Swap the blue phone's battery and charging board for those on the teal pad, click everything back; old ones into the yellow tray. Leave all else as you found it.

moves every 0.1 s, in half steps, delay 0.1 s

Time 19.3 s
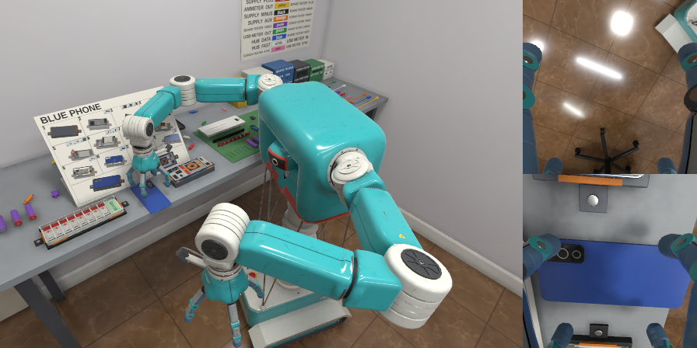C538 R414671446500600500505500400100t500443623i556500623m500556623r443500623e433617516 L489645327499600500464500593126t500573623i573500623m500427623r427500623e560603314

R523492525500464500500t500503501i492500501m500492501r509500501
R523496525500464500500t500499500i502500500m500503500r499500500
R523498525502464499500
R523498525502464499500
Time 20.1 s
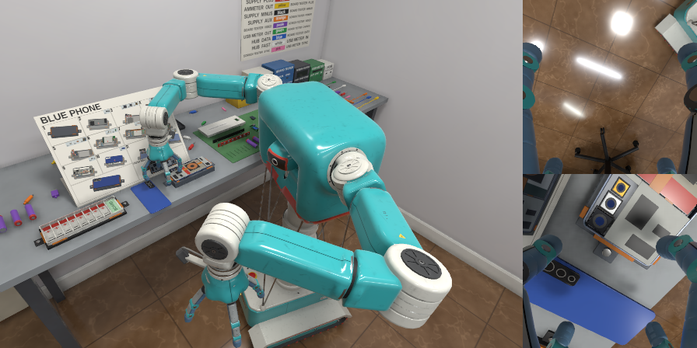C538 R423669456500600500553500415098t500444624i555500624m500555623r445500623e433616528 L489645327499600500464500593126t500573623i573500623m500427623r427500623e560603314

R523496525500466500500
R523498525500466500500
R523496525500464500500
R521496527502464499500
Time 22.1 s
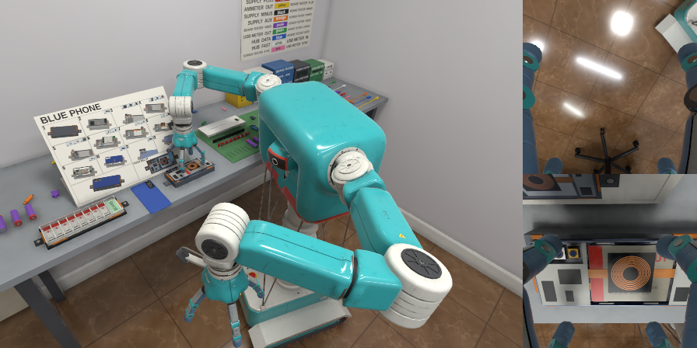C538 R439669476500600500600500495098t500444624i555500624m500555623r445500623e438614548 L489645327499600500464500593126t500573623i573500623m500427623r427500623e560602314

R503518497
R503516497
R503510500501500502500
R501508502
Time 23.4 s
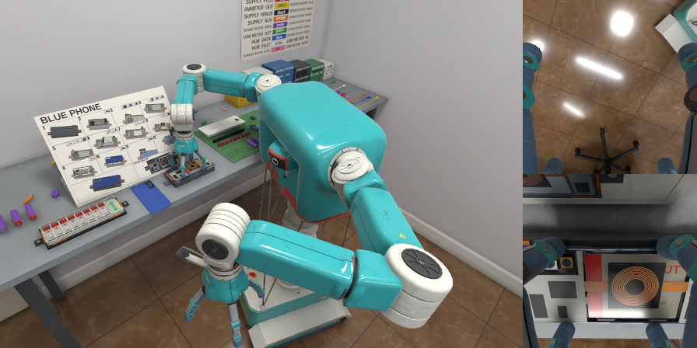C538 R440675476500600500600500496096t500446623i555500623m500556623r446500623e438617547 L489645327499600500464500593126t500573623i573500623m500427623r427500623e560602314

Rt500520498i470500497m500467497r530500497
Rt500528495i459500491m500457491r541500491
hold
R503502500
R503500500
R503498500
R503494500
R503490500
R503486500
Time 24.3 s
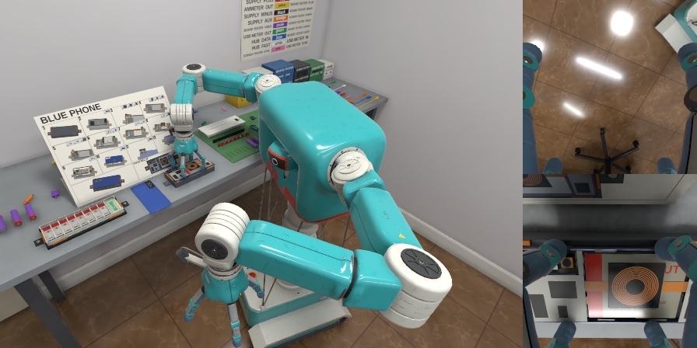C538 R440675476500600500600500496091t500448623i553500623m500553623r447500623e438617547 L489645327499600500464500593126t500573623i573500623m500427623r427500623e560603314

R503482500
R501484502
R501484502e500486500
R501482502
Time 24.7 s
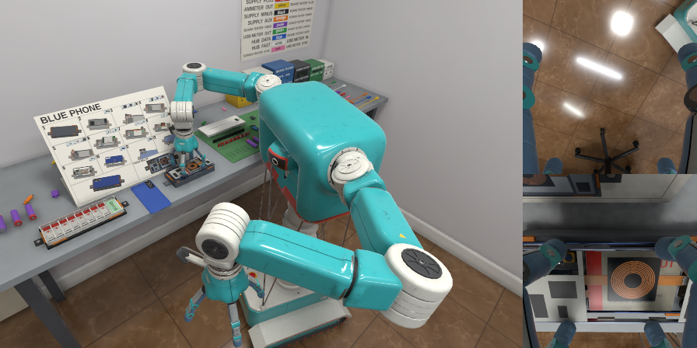C538 R440672476500600500600500496091t500448623i553500623m500553623r447500623e438616547 L489645327499600500464500593126t500573623i573500623m500427623r427500623e560602314

R503480500
R500478500
R500484500
hold
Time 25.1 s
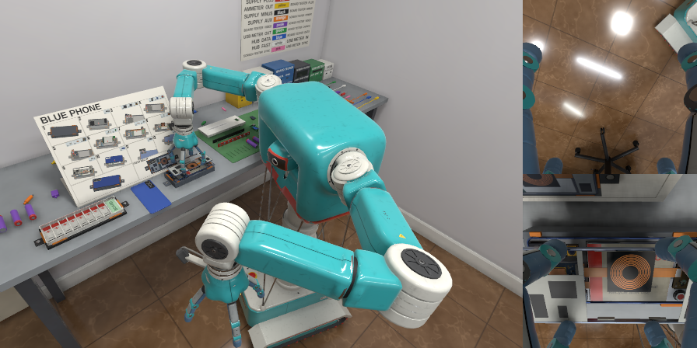C538 R440669476500600500600500496091t500448623i553500623m500553623r447500623e438613547 L489645327499600500464500593126t500573623i573500623m500427623r427500623e560603314

hold
hold
R499498498500504500500t500523497i465500494m500465494r535500494
R495498494500510500500t500520498i469500496m500469496r531500496
R490498488500520500500t500518499i472500498m500472497r528500497
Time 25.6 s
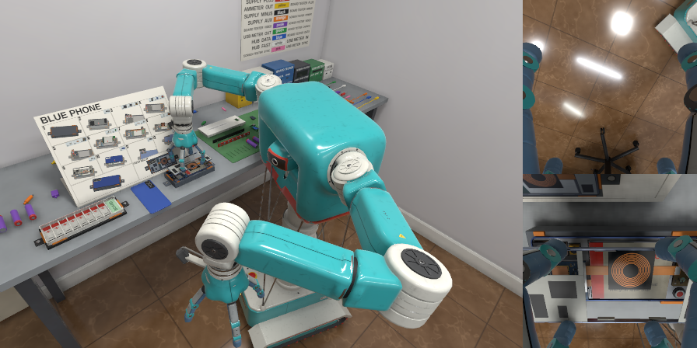C538 R439668475500600500600500495091t500448623i553500623m500553623r447500623e438613547 L489645327499600500464500593126t500573623i573500623m500427623r427500623e560603314

R485498481500526500500t500516499i475500498m500475498r525500498
R482498478500530500500t500515499i476500498m500476498r523500498
R481498477498534501500t500514499i478500498m500478498r522500498
R480498475498536501500t500513499i479500499m500478499r521500499
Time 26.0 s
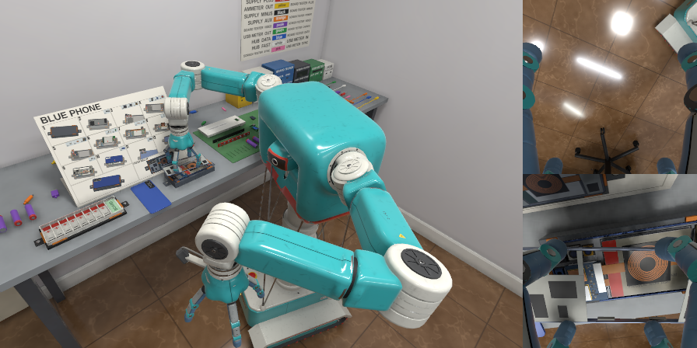C538 R436668472500600501597500477092t500448623i553500623m500553623r447500623e436614544 L489645327499600500464500593126t500573623i573500623m500427623r427500623e560603314

R480498475500536500500m500479499
R480498475500536500500i480500499r520500499
R481498477498536501500t500512499m500480499
R481498477498536501500
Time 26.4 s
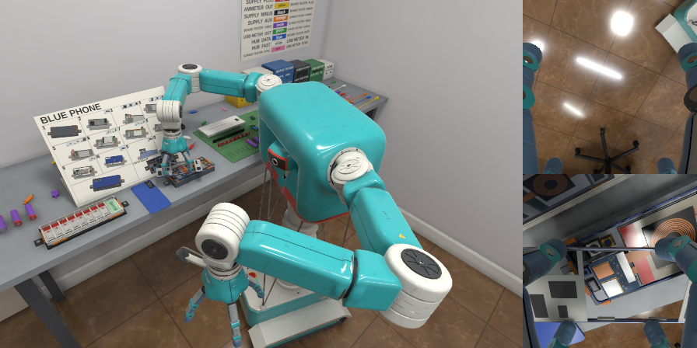C538 R432668466500600500588500452092t500448623i553500623m500553623r447500623e435615538 L489645327499600500464500593126t500573623i573500623m500427623r427500623e560603314

R480498475500534500500r519500499
R480498475500534500500t500512500i481500499
R481496477498536501500m500481499
R481496477498536501500e497496477
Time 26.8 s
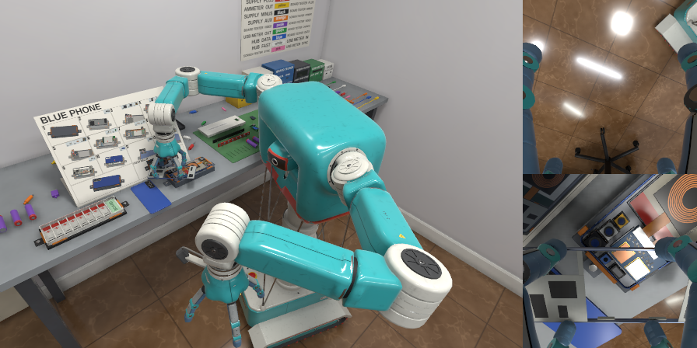C538 R427669461500600500572500431092t500448623i553500623m500553623r447500623e434616532 L489645327499600500464500593126t500573623i573500623m500427623r427500623e560603314

R480498475500536500500e497496474
R480498475500536500500
R481498477498534501500
R481498477498534501500
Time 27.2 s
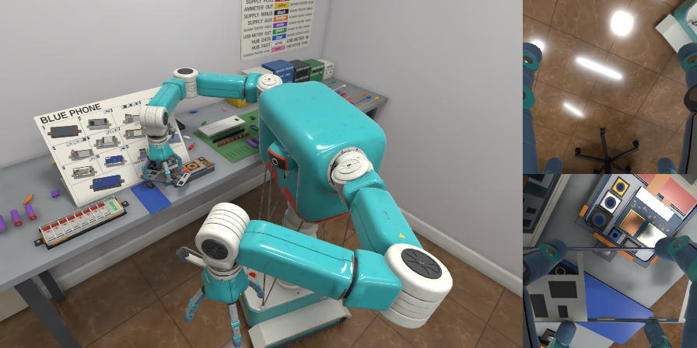C538 R422669455500600500551500414092t500448623i553500623m500553623r447500623e433615527 L489645327499600500464500593126t500573623i573500623m500427623r427500623e560602314

R478498476500536500500
R480498475500536500500
R481498477498536501500
R481502477498534501500
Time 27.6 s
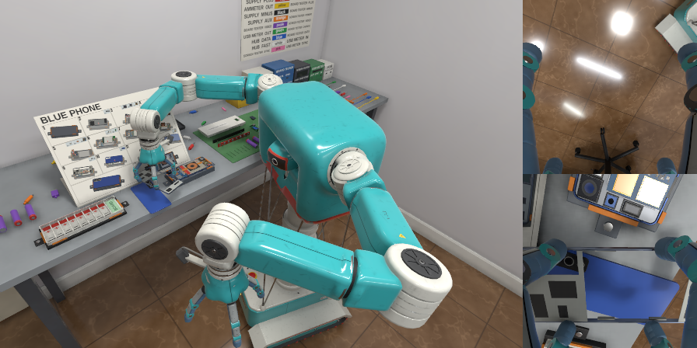C538 R418669451500600500529500404092t500448623i553500623m500553623r447500623e433616521 L489645327499600500464500593126t500573623i573500623m500427623r427500623e560602314

R481510477500532500500
R485524481500528500500
R489536486498522501500
R494536492498512501500
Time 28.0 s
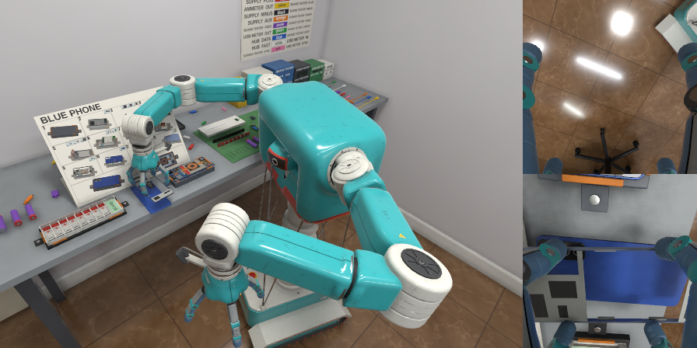C538 R414672445500600500502500400092t500448623i553500623m500553623r447500623e433618515 L489645327499600500464500593126t500573623i573500623m500427623r427500623e560602314

R499530498500504500500
R500518500
R501510502
R501506502
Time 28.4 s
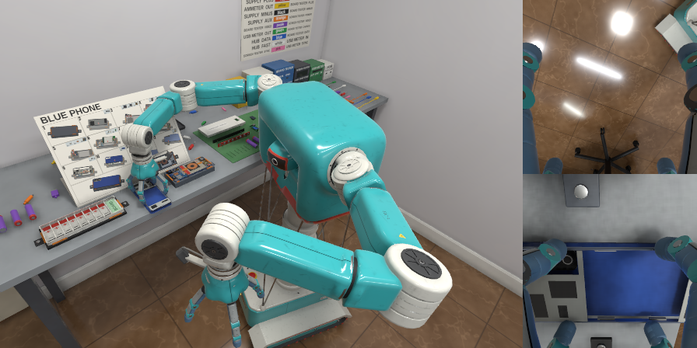C538 R412679444500600500496500400092t500448623i553500623m500553623r447500623e434622513 L489645327499600500464500593126t500573623i573500623m500427623r427500623e560602314

R503504500
R503502500
hold
hold
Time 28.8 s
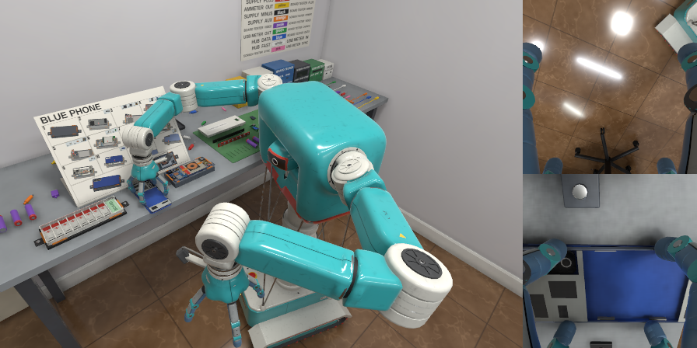C538 R412680444499600500497500400092t500448623i553500623m500553623r447500623e434622513 L489645327499600500464500593126t500573623i573500623m500427623r427500623e560602314

R500498500500500500500
hold
hold
hold
Rt500511499i482500499m500482499r518500499
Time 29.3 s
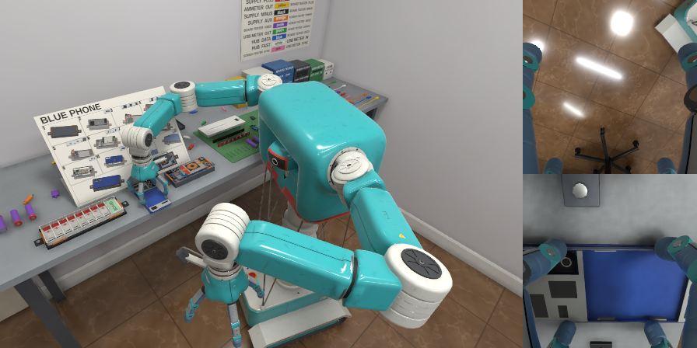C538 R412680444499600501497501400092t500448623i553500623m500553623r447500623e434622513 L489645327499600500464500593126t500573623i573500623m500427623r427500623e560602314

Rt500505500i489500500m500489500r510500500
Rt500498500i499500500m500499500r500500501
Rt500494500i504500500m500504500r495500500
Rt500494500i505500500m500505500
Rt500494500i505500500m500506500r494500499
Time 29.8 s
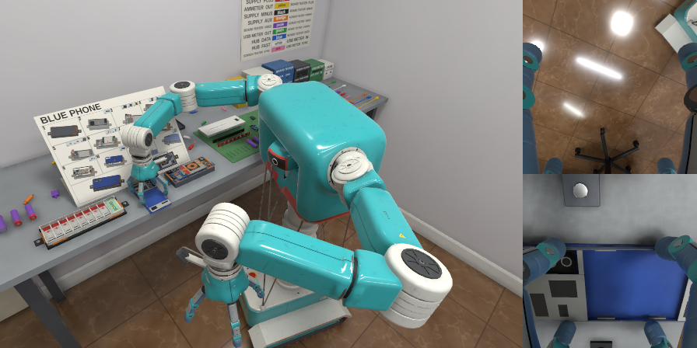C538 R412680444499600500497500400094t500446623i554500623m500554623r446500624e434622513 L489645327499600500464500593126t500573623i573500623m500427623r427500623e560602314

R501498502i504500500m500503500r497500500
Rm500501500r499500500
R503496500t500501500i501500500
R503492500i499500500r501500500
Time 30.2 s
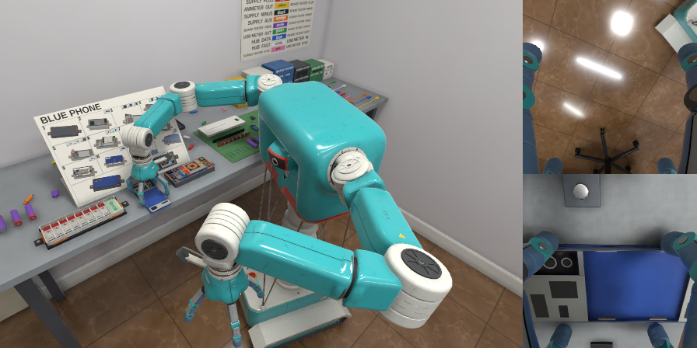C538 R412680444499600500497500400104t500441623i559500623m500558623r441500623e434622513 L489645327499600500464500593126t500573623i573500623m500427623r427500623e560602314

R503482500499502498500
R503470500
R505460503500506500500t500506500i494500500m500494500r506500500
R510456510500518500500t500511500i488500500m500488500r512500500
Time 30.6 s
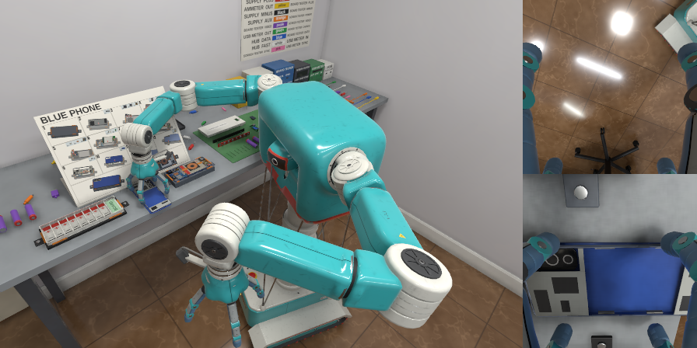C538 R413678444500600500496500400103t500442623i559500623m500558623r442500623e433621513 L489645327499600500464500593126t500573623i573500623m500427623r427500623e560602314

R514462514500528500500t500511500i488500500r512500500
R515478519500534500500t500508500i488500500m500488500r512500500
R516490520500536500500i488500500m500488500r512500500
R518494522500538500500t500503500i488500500m500488500r512500500
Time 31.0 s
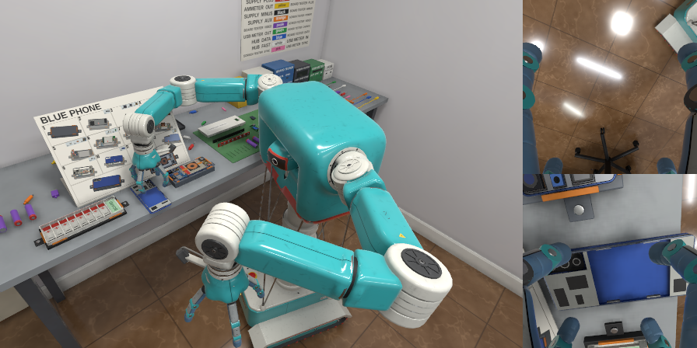C538 R415670447500600500478500403081t500453623i547500623m500547623r454500623e433618517 L489645327499600500464500593126t500573623i573500623m500427623r427500623e560602314

R519496521498538501500t500505500i488500500m500488500r512500500
R519498521498536501500t500508500i488500500m500488500r512500500
R518498519499536498500t500512500i489500500m500489500r511500500
R518498519499538498500t500512500i495500500m500494500r505500500e501498520
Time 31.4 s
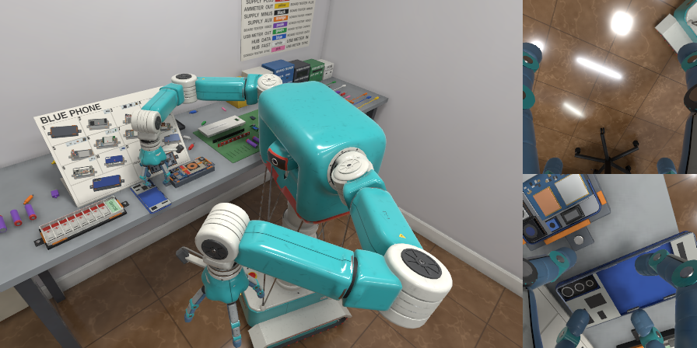C538 R418670451499600500454499411065t500457623i535500623m500535623r465500623e433618522 L489645327499600500464500593126t500573623i573500623m500427623r427500623e560602314

R519498521500538500500t500513500i495500500m500495500r504500500e501494520
R518496522500536500500t500503499i494500498m500493498r506500498
R518496519499536498500t500502500i498500500m500498500r502500500
R518498519499538498500t500503499i497500499m500496499r504500499
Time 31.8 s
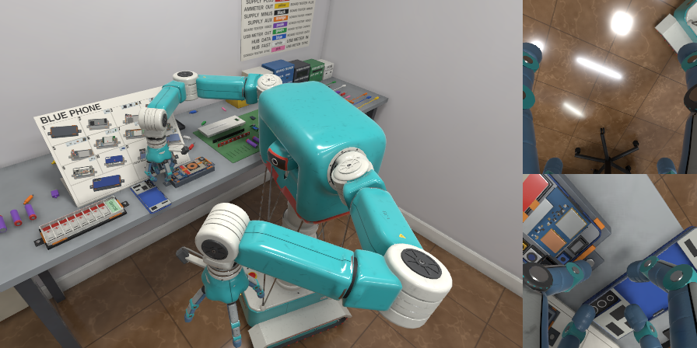C538 R422670456499600500429499429041t500472623i526500623m500526623r474500623e433618527 L489645327499600500464500593126t500573623i573500623m500427623r427500623e560603314

R519498521500538500500t500509498i492500498m500492498r508500498
R518496522500538500500t500501500i501500500m500501500r499500500
R519496521500536500500t500500501i502500501m500503501r497500501
R518498519500536500500
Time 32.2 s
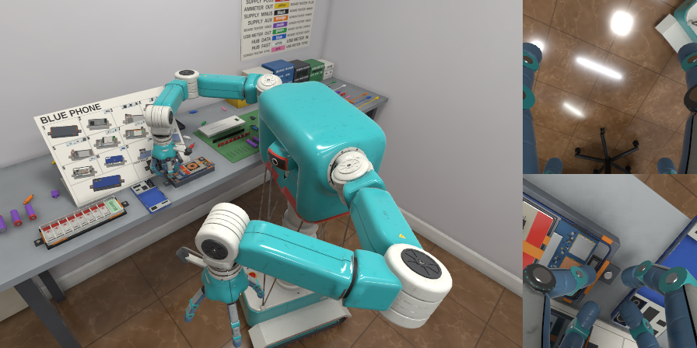C538 R426670460499600499412499452030t500477622i521500622m500520622r480500622e434618532 L489645327499600500464500593126t500573623i573500623m500427623r427500623e560602314

R518498519499536498500
R518498519499538498500
R518498522500538500500i501500500m500501500
R519498521500536500500
